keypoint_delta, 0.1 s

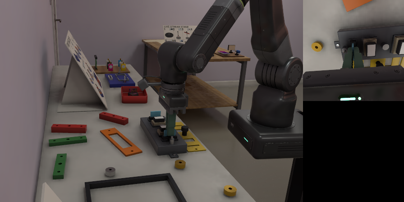R 69 382 866, 0 100 0, -25 0 97, 3. Base. Camera 443, 1 32 95, 100 -4 0

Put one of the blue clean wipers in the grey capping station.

R500501500504499486496499515 B500500500
